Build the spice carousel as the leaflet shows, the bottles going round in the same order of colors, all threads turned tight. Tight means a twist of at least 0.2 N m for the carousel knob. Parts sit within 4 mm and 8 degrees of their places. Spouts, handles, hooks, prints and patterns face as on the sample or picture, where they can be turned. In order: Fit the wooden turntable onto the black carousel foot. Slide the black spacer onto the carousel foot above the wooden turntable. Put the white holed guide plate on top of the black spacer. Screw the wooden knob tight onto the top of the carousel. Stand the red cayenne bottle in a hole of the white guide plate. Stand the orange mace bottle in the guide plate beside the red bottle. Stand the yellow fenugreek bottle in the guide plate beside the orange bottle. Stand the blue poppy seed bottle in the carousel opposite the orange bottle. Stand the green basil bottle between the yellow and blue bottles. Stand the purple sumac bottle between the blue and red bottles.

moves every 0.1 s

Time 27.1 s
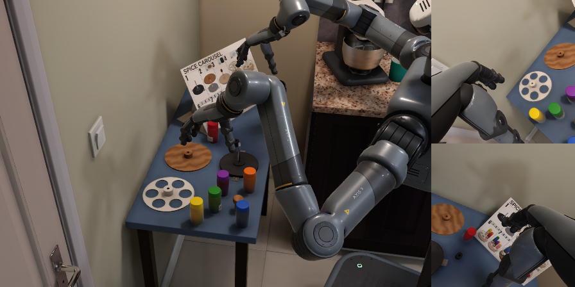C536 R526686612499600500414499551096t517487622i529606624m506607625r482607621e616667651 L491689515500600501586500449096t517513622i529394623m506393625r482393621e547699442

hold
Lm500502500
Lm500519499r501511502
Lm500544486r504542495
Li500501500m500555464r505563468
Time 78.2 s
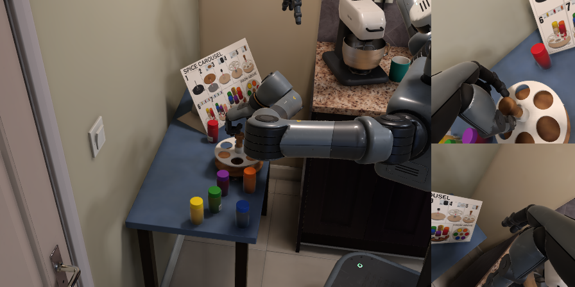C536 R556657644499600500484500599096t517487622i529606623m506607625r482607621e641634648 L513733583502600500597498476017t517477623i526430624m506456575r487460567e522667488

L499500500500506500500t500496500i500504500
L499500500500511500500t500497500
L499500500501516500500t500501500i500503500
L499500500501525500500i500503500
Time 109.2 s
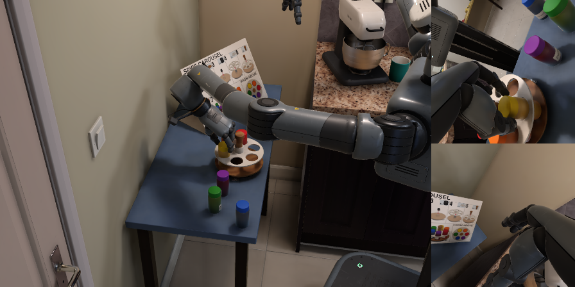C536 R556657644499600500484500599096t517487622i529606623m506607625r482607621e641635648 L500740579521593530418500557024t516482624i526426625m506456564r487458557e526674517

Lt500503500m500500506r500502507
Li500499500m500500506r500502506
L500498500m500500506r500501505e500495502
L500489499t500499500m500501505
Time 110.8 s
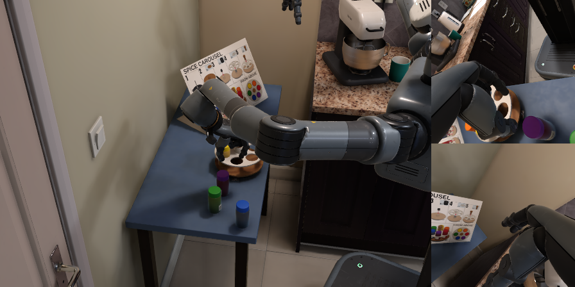C536 R556657644499600500484500599096t517487622i529606623m506607625r482607621e641634648 L505730554495599512409501458026t516483624i526424625m506456574r487460567e528656470

L504501475494472496500e516489470
L504500475495471495500e518492469
L504500475495471495500
L504501475496472495500
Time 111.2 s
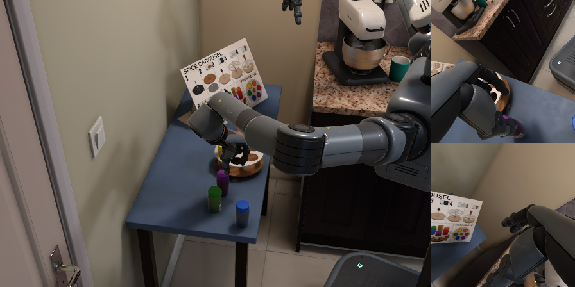C536 R556657644499600500484500599096t517487622i529606623m506607625r482607621e641635648 L506730542499600502436501423026t516483624i526424625m506456574r487460567e535652457

L503501475496472494500
L503501474497472494500
L504501474497472494500
L504501473498471493500
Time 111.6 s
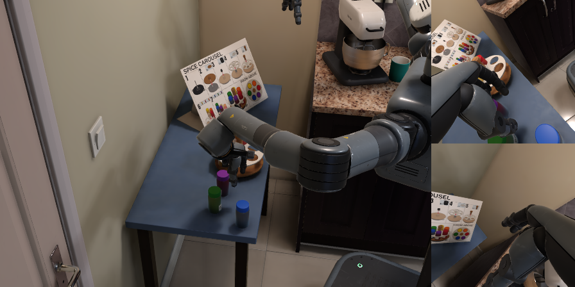C536 R556657644499600500484500599096t517487622i529606623m506607625r482607621e641635648 L508731530509600499479501402026t516483624i526424625m506456574r487460567e545652444

L504502473499471493500
L504504473500472494500
L504506475500474494500
L503509481500480495500
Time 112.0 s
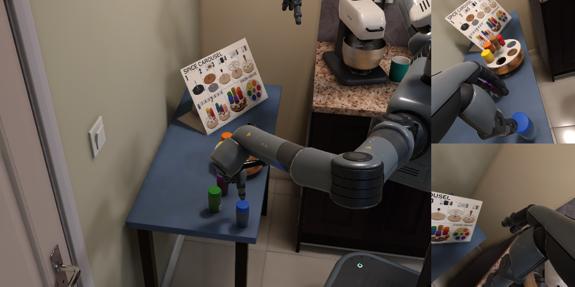C536 R556656644499600500484500599096t517487622i529606623m506607625r482607621e641634648 L510733518518598504519501402026t516483624i526424625m506456574r487460567e559652433

L502510487500487497500
L501507493500493498500
hold
hold
hold
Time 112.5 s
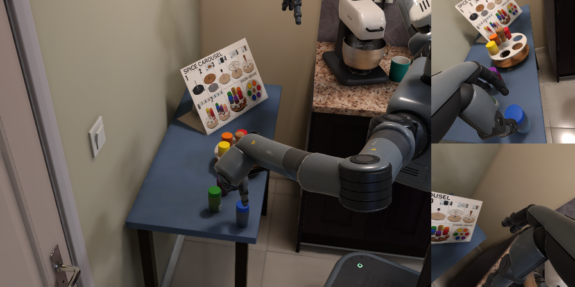C536 R556657644499600500484500599096t517487622i529606623m506607625r482607621e641634648 L511735516520598506528500404026t516483624i526424625m506456574r487460567e562653431

L500505500500499500500t500503500i500498500
L499512500
L500517500
L500519500
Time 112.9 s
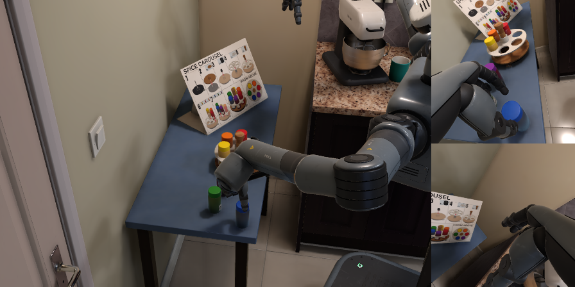C536 R556657644499600500484500599096t517487622i529606623m506607625r482607621e641634648 L510739516520598506529500404029t516485624i526423625m506456574r487460567e561653432

L500516500
L500511500500499501500
L500505500
hold
